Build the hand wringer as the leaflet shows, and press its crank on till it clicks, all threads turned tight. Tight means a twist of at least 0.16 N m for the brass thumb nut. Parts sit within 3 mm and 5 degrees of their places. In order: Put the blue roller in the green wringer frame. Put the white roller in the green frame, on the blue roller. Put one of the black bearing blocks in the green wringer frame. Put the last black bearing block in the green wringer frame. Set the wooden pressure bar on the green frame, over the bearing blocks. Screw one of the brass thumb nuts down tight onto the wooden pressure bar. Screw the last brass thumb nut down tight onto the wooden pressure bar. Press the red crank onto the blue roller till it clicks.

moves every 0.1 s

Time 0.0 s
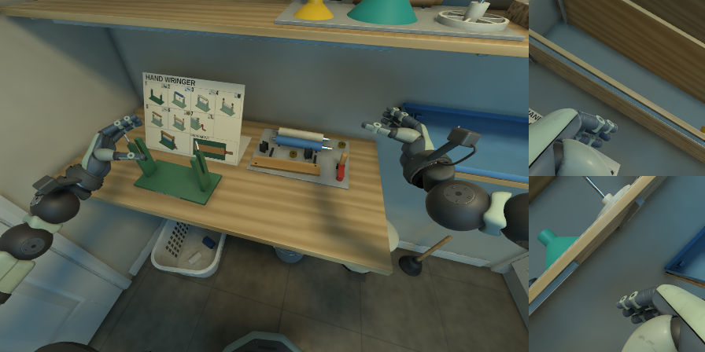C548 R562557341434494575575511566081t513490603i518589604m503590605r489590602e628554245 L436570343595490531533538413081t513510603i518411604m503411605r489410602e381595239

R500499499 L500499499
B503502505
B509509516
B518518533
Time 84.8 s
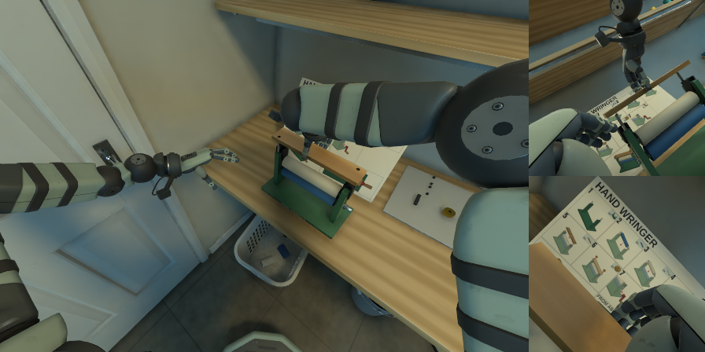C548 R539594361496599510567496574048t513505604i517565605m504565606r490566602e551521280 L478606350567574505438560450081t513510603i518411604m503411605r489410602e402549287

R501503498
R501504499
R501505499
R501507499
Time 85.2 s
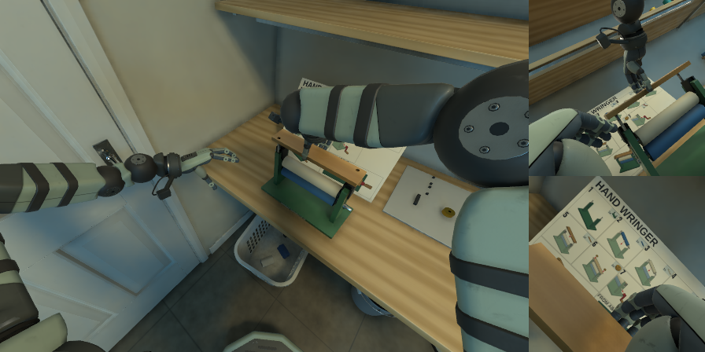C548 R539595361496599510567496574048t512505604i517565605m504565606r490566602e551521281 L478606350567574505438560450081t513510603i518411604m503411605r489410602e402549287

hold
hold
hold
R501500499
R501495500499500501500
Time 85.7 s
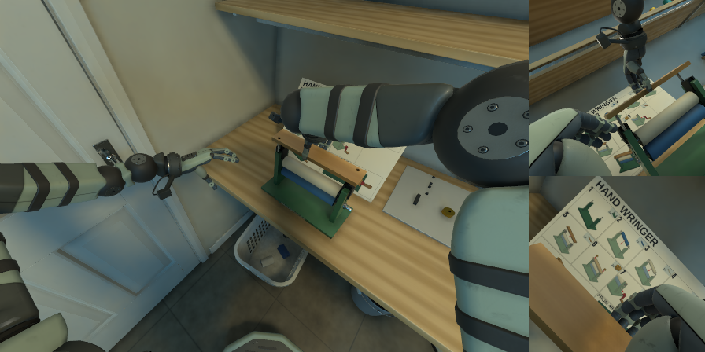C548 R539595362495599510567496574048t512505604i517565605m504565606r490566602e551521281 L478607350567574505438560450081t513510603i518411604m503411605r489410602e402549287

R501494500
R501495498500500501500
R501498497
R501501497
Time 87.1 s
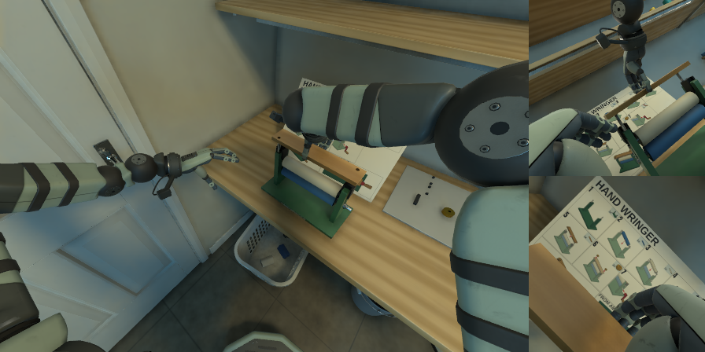C548 R539595362494599510568497574048t512504604i517565605m504565606r490566602e552521282 L478606350567574505438560450081t513510603i518411604m503411605r489410602e402549288

R502500498
hold
hold
hold
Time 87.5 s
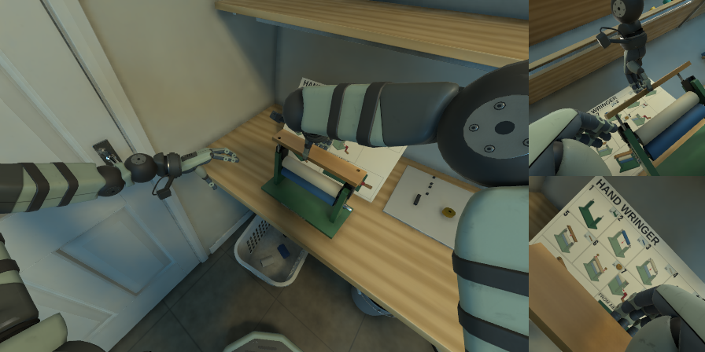C548 R539595361494599509567497574048t512505604i517565605m504565606r490566602e552521281 L478606350567574505438560450081t513510603i518411604m503411605r489410602e402549287

hold
hold
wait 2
R503499498
hold
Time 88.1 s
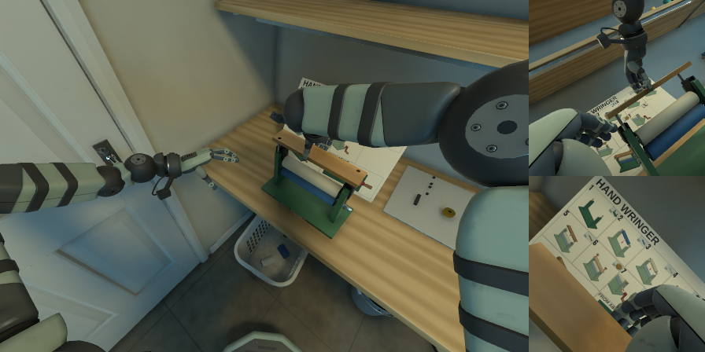C548 R540596361494599509567497574048t512505604i517565605m504565606r490566602e552521281 L478606350567574505438560450081t513510603i518411604m503411605r489410602e402549287

hold
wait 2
R500500499
R500501499
R500502498
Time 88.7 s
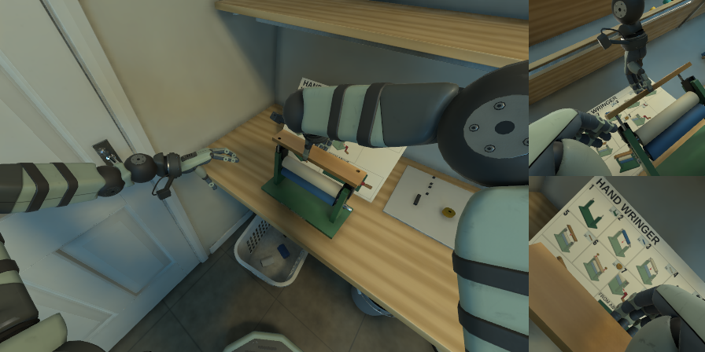C548 R540596361494599509567497574048t512505604i517565605m504565606r490566602e552521281 L478606350567574505438560450081t513510603i518411604m503411605r489410602e402549287

R501503498
R501504498
R501503499
hold
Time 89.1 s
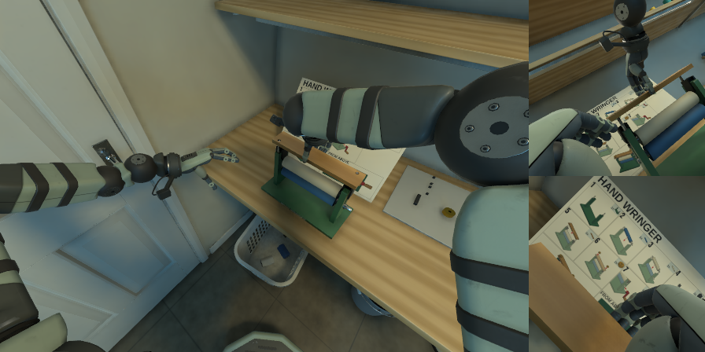C548 R539598361494599509567497574048t512505604i517565605m504565606r490566602e552522281 L478606350567574505438560450081t513510603i518411604m503411605r489410602e402549287

hold
hold
R502505498
R502511498499500499500
R501512498
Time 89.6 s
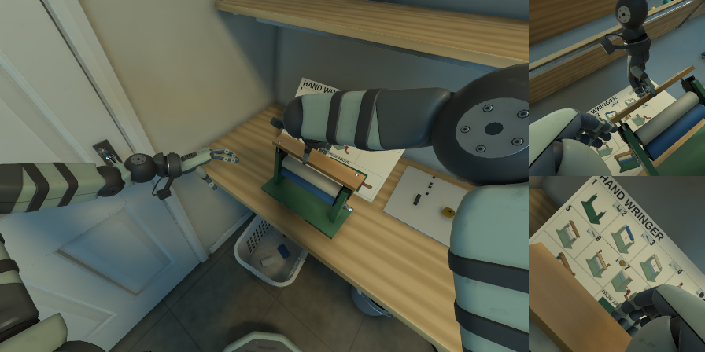C548 R540600361495599509567497574048t512505604i517565605m504565606r490566602e552523282 L478606350567574505438560450081t513510603i518411604m503411605r489410602e402549287

R500509499
R501504498
hold
hold
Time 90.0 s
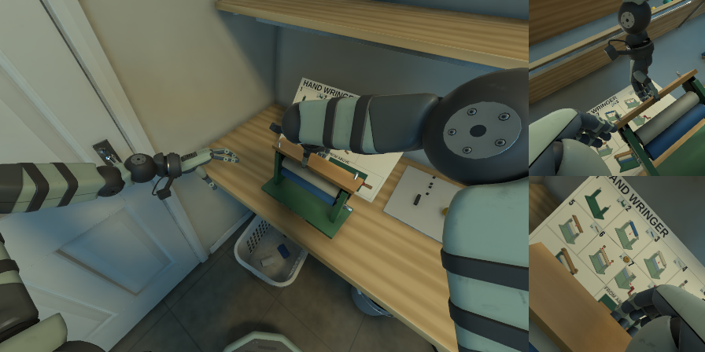C548 R540603361495600508567497574048t512505604i517565605m504565606r490566602e551524283 L478607350567574505438560450081t513510603i518411604m503411605r489410602e402549287

hold
Rt500526497i500487498m500491498r500497500
R501500499t500509500i500496500m500497500r500499500
Rt500499500i500501500m500501500r500501500
hold
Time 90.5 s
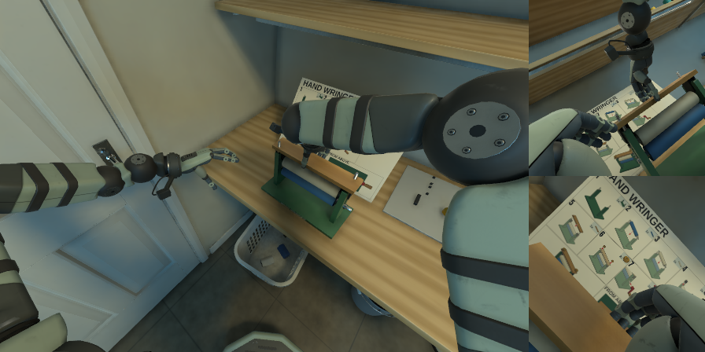C548 R540603361495600508567497574050t512503604i517566605m504566606r490566602e551524283 L478606350567574505438560450081t513510603i518411604m503411605r489410602e402549287

Ri500501500m500501500r500501500
Rt499500500i500501500m500501500r500501500
Rt500498500i500503500m500503500r500503500
Rt500495500i500509500m500508500r500508500
Rt501494500i500510500m500511499r500511500
Rt501497500
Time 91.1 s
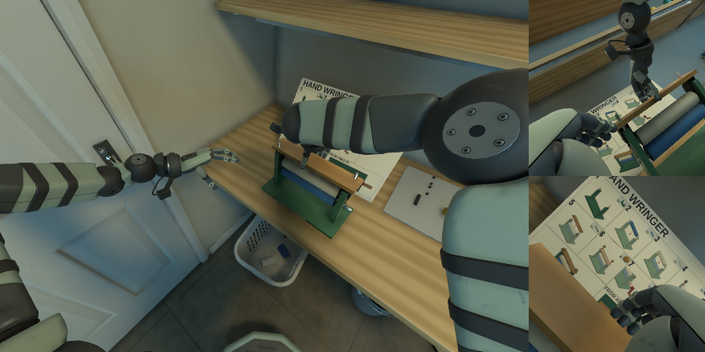C548 R540603361495600508567497574064t512498604i517574606m503574606r490574602e551524283 L478606350567574505438560450081t513510603i518411604m503411605r489410602e402549287

R501497498t500501500m500504499
R501487498t500504500
R502476497
R504470497500499500500
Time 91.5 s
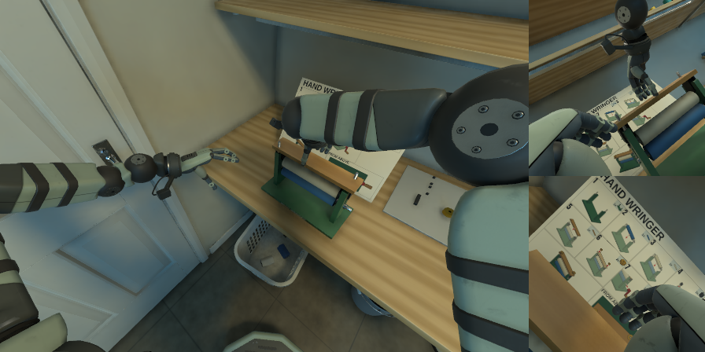C548 R540598361495600508567497574065t513500604i517578605m503578605r490579602e551522281 L478607350567574505438560450081t513510603i518411604m503411605r489410602e402549287

R510472497500497500500
R529482498499493499500
R548494498499490499500
R560504498499489499500
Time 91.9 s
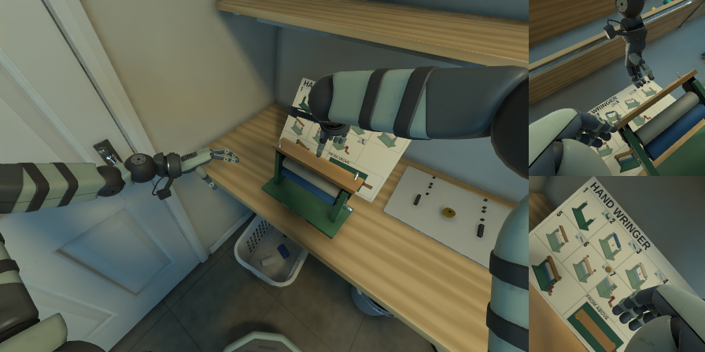C548 R551590360496600507560497580065t513500604i517578605m503578605r490579602e561517277 L478606350567574505438560450081t513510603i518411604m503411605r489410602e402549287

R564509496499489499500
R564512494499490499500
R563514493500490499500e550509491
R561517492500490499500e549513491
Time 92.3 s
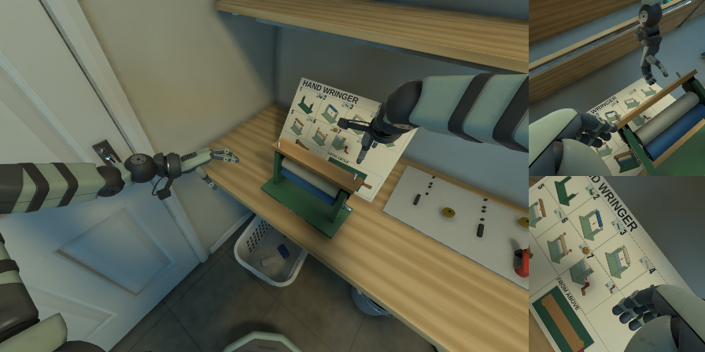C548 R576595358496600505547498588065t513500604i517578605m503578605r490579602e581518272 L477606350567574505438560450081t513510603i518411604m503411605r489410602e401549287

R562520491499491498500e545515490
R561522490499491498500e541517489
R560523489499490499500e538520488
R559525488499490499500
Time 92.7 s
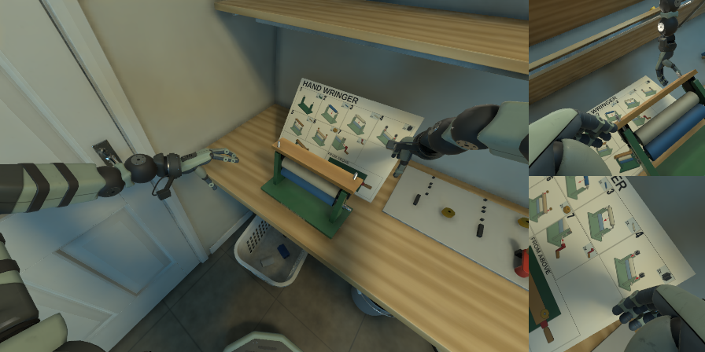C548 R598604355497600503537498593065t513500604i517578605m503578605r490579602e599525266 L477607350567574505438560450081t513510603i518411604m503411605r489410602e401549287

R558526486499490499500
R556527485500490499500
R555528485500490499500
R555529484499489499500
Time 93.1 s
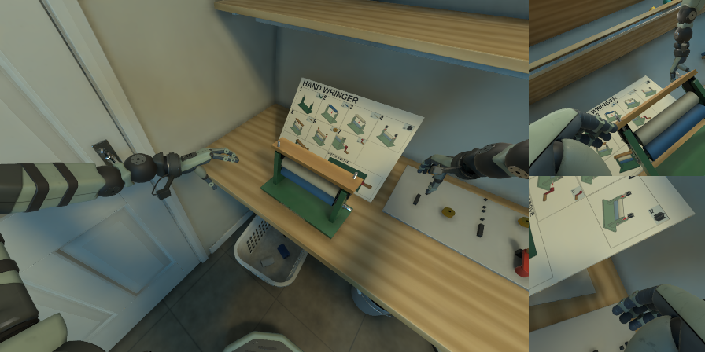C548 R622615350498600502523499597065t513500604i517578605m503578605r490579602e612534262 L477606350567574505438560450081t513510603i518411604m503411605r489410602e401549287

R554529484499489499500
R549527485499490499500
R543524487500491499500
R535518490500493499500
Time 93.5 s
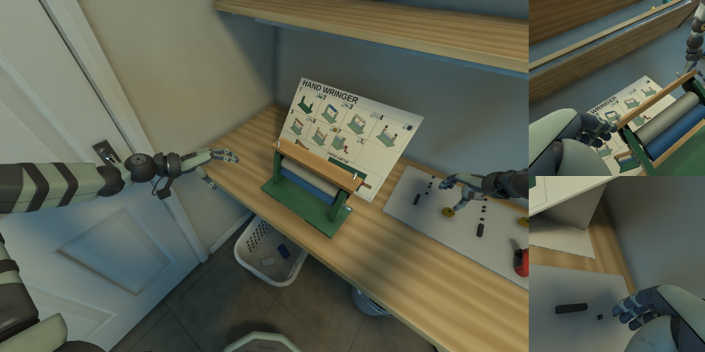C548 R646628343499600500506500600065t513500604i517578605m503578605r490579602e619546261 L477606350567574505438560450081t513510603i518411604m503411605r489410602e401549287

R527513492500495499500
R514506495500497499500
hold
hold
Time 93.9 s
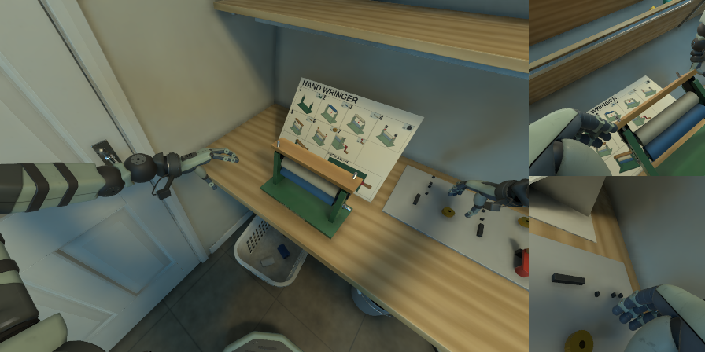C548 R653632341500600500501500600065t513500604i517578605m503578605r490579602e621552262 L477606350567574505438560450081t513510603i518411604m503411605r489410602e401549287

R498498499500500500500
hold
hold
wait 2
R498499500
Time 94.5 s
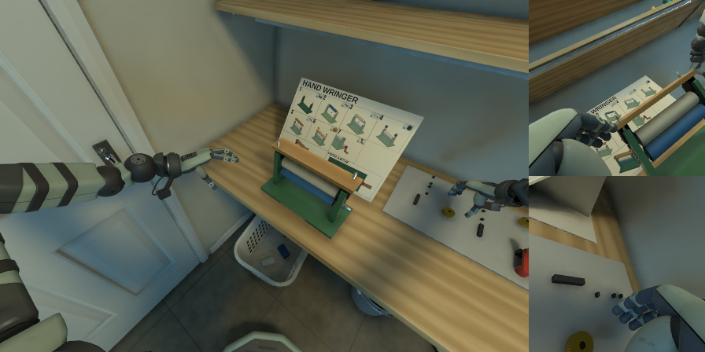C548 R653632341500600499500501600065t513500604i517578605m503578605r490579602e621552262 L477606350567574505438560450081t513510603i518411604m503411605r489410602e401549287

hold
R498498499
hold
hold
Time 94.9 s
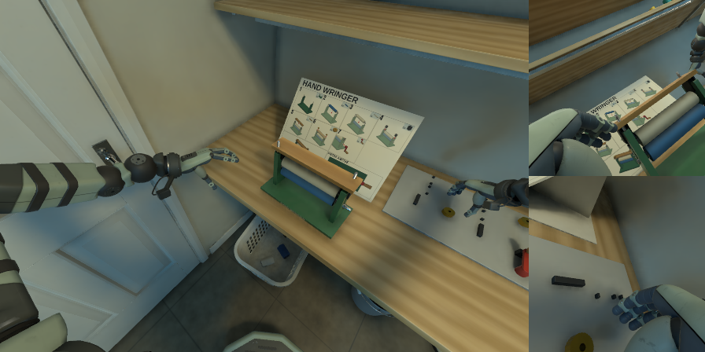C548 R653632341500600499501501600065t513500604i517578605m503578605r490579602e621552262 L477606350567574505438560450081t513510603i518411604m503411605r489410602e401549287

R499499499
R499502499t500504500i500497500m500496500r500496500
R499506499t500506500i500494500m500493500r500493500
R499510499i500490500m500495500
R499511500t500505500i500496500m500495500r500495500
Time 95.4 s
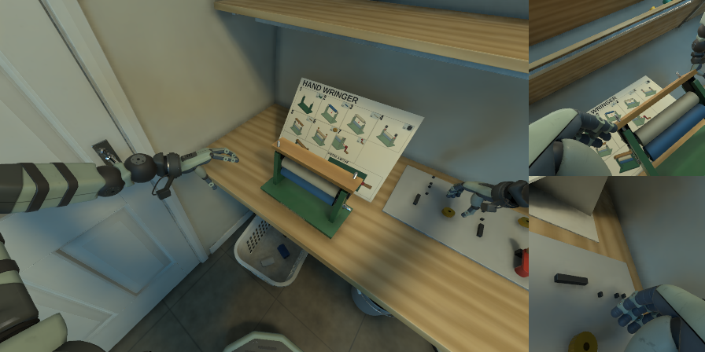C548 R653634341500600499501501600055t513505604i517572605m504573605r490573602e621553263 L477606350567574505438560450081t513510603i518411604m503411605r489410602e401549287

R499511500t500505500i500496500m500495500r500495500
R499510499t500501500i501500500m500499500
R499511499t500508500i500494500m500498500
R499510499t500501500i500499500
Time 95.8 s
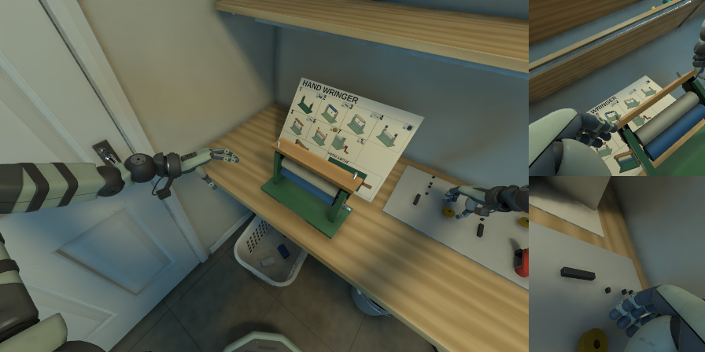C548 R653639342500600499501501600047t513509604i518568605m504570605r490568602e621556264 L477606350567574505438560450081t513510603i518411604m503411605r489410602e401549287

R499511499t500506500i500497500m500498500
R499509499t500499500i500501500
R500507498
R499503498
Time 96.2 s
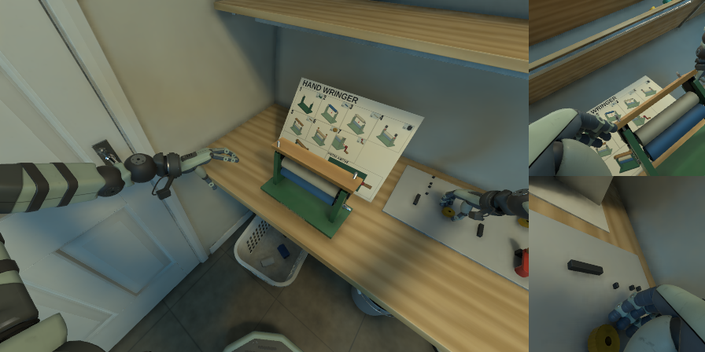C548 R653643341500600499501501600043t513512604i518567606m504568605r490568602e621559265 L477606350567574505438560450081t513510603i518411604m503411605r489410602e401549287

hold
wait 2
Rt500504500i500496500m500497500r500497500
Rt500505500i500495500m500495500r500495500
Ri500495500m500495500r500495500
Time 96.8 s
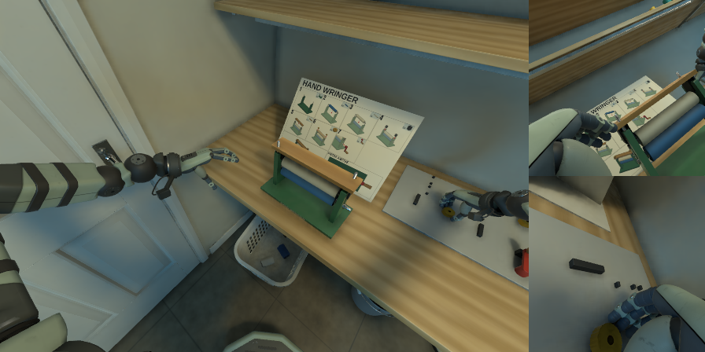C548 R653644341500600499501501600039t513513604i518564606m504565605r490566602e621559265 L477606350567574505438560450081t513510603i518411604m503411605r489410602e401549287

Rt500504500i500494500m500495500r500495500
Rt500504500i500494500m500495500r500495500
Rt500504500i500494500m500495500r500495500
Rt500504500i500494500m500495500r500495500
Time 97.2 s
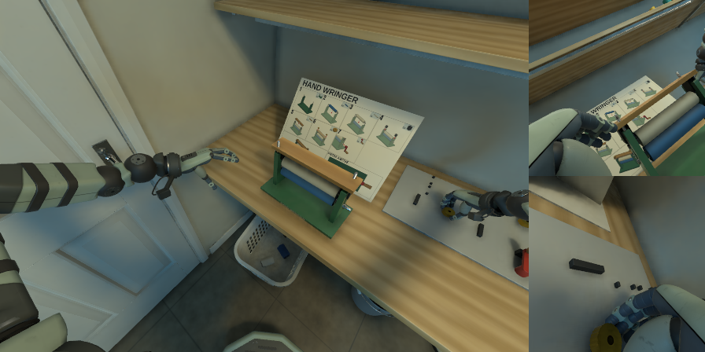C548 R653644341500600499501501600029t513518605i518558606m504559605r490560602e621559265 L477606350567574505438560450081t513510603i518411604m503411605r489410602e401549287

Rt500499500i500499500m500495500r500495500
Rm500495500r500495500
Rt500505499i500496499m500500499r500494500
Rt500512498i500493498m500500499
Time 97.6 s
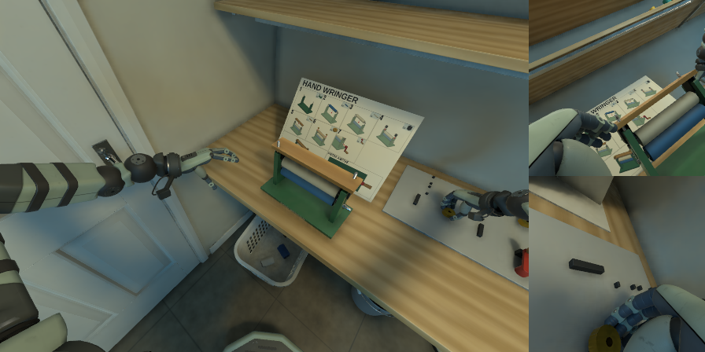C548 R653644341500600499501501600027t513516605i518556606m504556606r490554602e621559265 L477606350567574505438560450081t513510603i518411604m503411605r489410602e401549287

Rt500511498
Rt501511498m500498499
Ri499493498
R499493499m500497499
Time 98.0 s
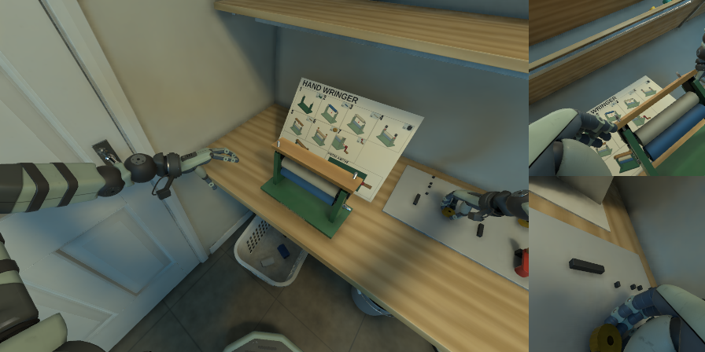C548 R653644341500600499501501600025t512519604i518556605m504557605r490551602e621559265 L477606350567574505438560450081t513510603i518411604m503411605r489410602e401549287

R500482499i499492498
R492473501500497500500t501511498
R480470503500492500500
R464471506500489500500t502513497i500491498
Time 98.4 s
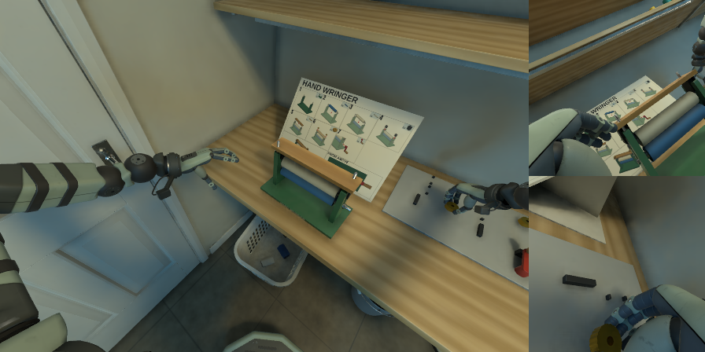C548 R649635342499600499495500600025t512519604i517556605m503557605r490551602e620553264 L477606350567574505438560450081t513510603i518411604m503411605r489410602e401549287

R450473509500487500500t502514497e491476500
R441474512500487500500i500490497m500497499
R438475513500488500500
R438475512500488500500
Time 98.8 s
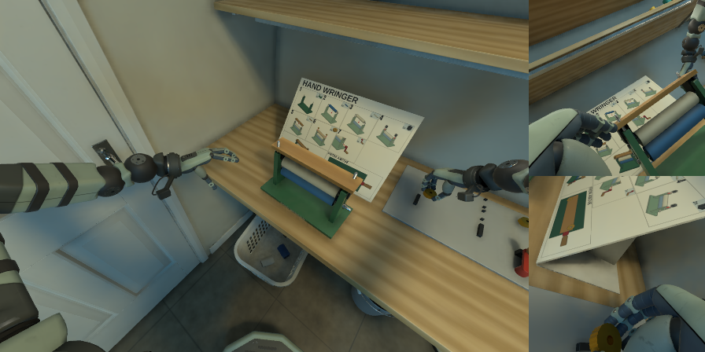C548 R627625348500600500478500597025t513519604i518556606m503557605r490551602e615542264 L477606350567574505438560450081t513510603i518411604m503411605r489410602e401549287

R438476512500488501500
R439475513501489501500
R439475513501489501500
R439475513500489500500
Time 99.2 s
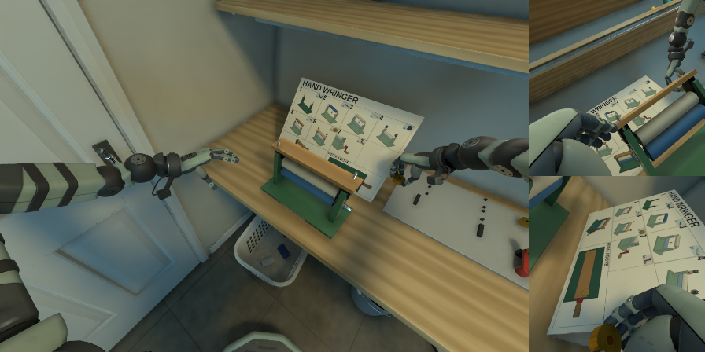C548 R602615353499600500462500592025t513519604i518556605m503557605r490551602e607534268 L477606350567574505438560450081t513510603i518411604m503411605r489410602e401549287

R438475512500489500500
R439474513500488500500
R439474513500488501500
R440474513500488501500
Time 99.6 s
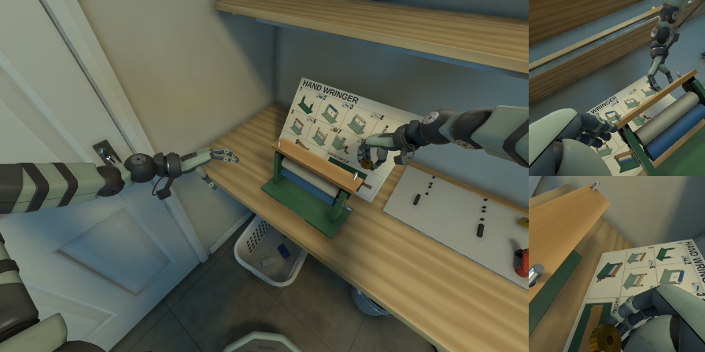C548 R576604359499600500447500585025t513519604i518556605m503557605r490551602e596528273 L477606350567574505438560450081t513510603i518411604m503411605r489410602e401549287

R440474513501488500500
R440474513501488500500
R440476513500488500500
R440479514500487500500
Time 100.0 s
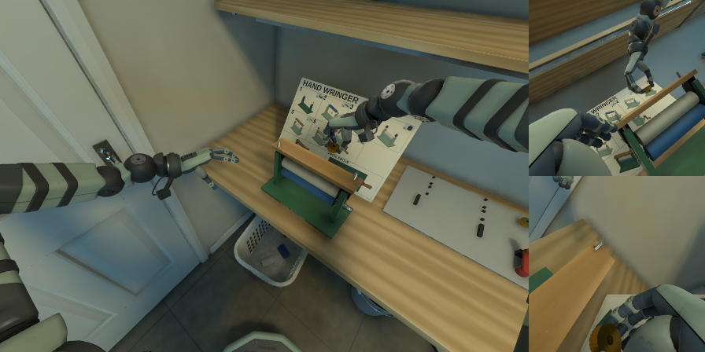C548 R551594366499600500433500574025t513519604i518556605m503557605r490551602e583526280 L477606350567574505438560450081t513510603i518411604m503411605r489410602e401549287

R439482514500487500500
R441488514500487500500
R446496512500488500500
R456503509501490500500
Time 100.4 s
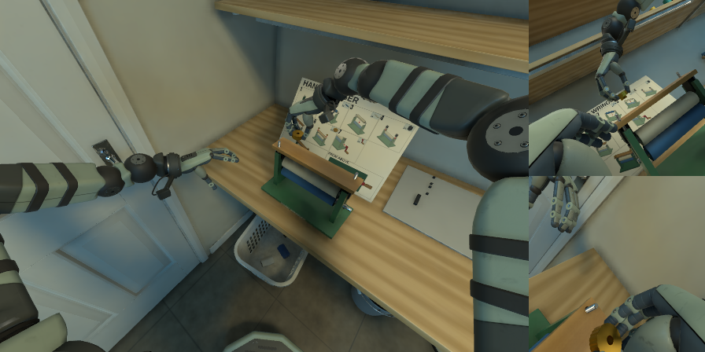C548 R529589371500600499421500562024t513519604i518556605m503557605r490551602e568532289 L478606350567574505438560450081t513510603i518411604m503411605r489410602e401549287

R467506506501492500500
R480505503500495500500
R492502501
hold
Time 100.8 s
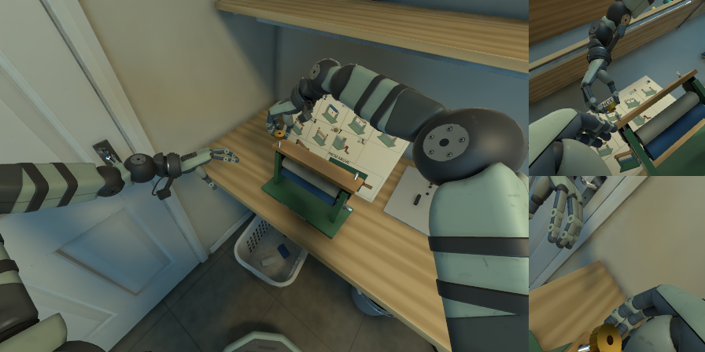C548 R516592374500600499416501554024t513519604i518556605m503557605r490551602e561537293 L478606350567574505438560450081t513510603i518411604m503411605r489410602e402549286

hold
R501499498
hold
R501499498
R503499498
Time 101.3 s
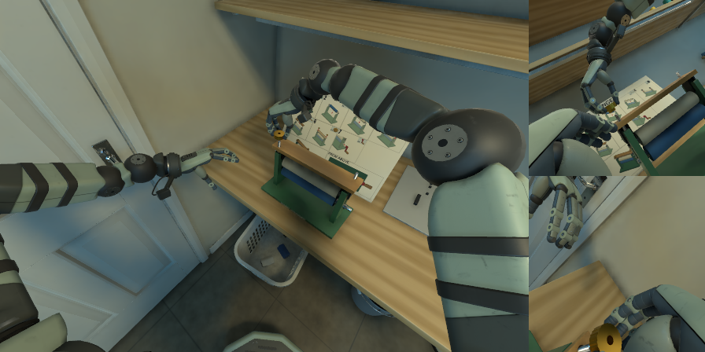C548 R516592375500600499416501554024t513519604i518556605m503557605r490551602e561537293 L478606350567574505438560450081t513510603i518411604m503411605r489410602e401549287

R503499498
hold
hold
R501500498
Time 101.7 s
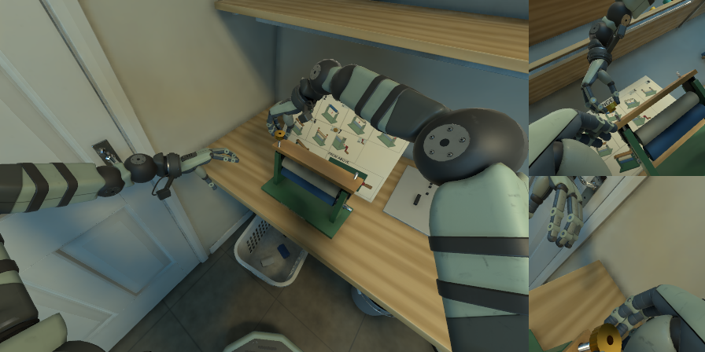C548 R517592375500600499416501554024t513519604i518556605m503557605r490551602e561537293 L478606350567574505438560450081t513510603i518411604m503411605r489410602e401549287

R501501498500500501500
R501503497499500502500
R501504497
R502505498
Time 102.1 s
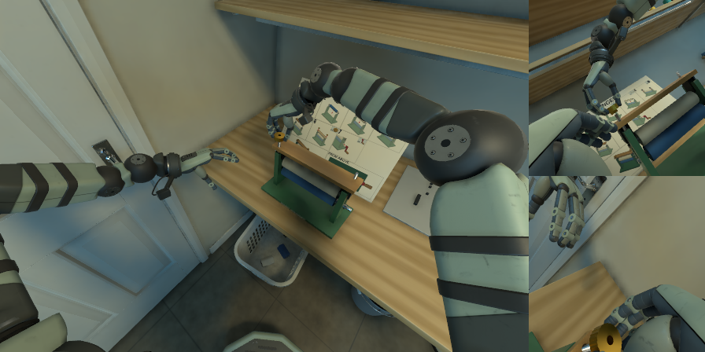C548 R516593374498600498416500554024t513519604i518556605m503557605r490551602e562538294 L478606350567574505438560450081t513510603i518411604m503411605r489410602e401549286

R502505498
R501506498
R501505498
R501505498
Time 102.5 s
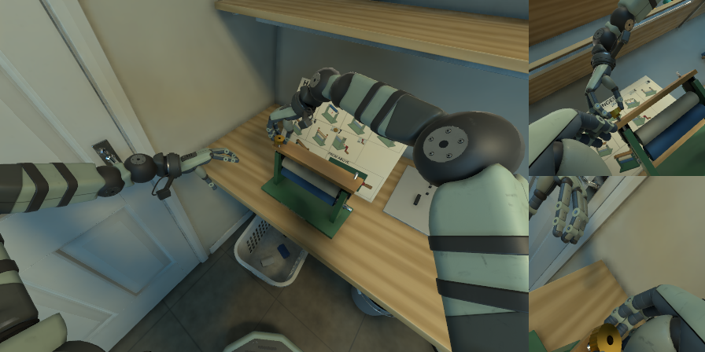C548 R517596374498600498416500554024t513519604i518556605m503557605r490551602e562539294 L478606350567574505438560450081t513510603i518411604m503411605r489410602e401549286

R501504498
R501504498
R501503498
R501501498
hold
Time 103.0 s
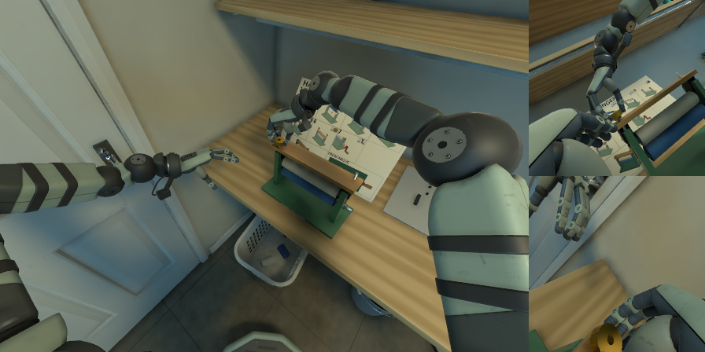C548 R517597374498600498416500554024t513519604i518556605m503557605r490551602e562539294 L478606350567574505438560450081t513510603i518411604m503411605r489410602e401549287

hold
R501501499500500499500t501510498i499492498m500498500
R502501499501500498500t500503500i500498500m500499500
R502501499t500499500i500501500m500501500
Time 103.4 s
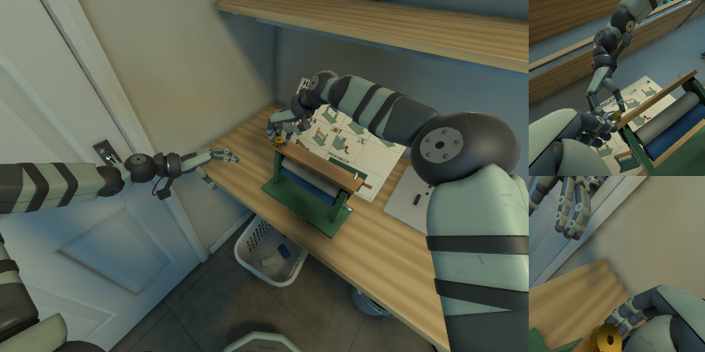C548 R517597375500600499416500554026t513519605i518557606m503557605r490551602e562539295 L478606350567574505438560450081t513510603i518411604m503411605r489410602e402549287

R499501498r500501500
R488502490t500499500i500501500m500501500r500502500
R479500480i500501500m500502500
R491498475t501498500i500504500m500504500r500504500e507484491
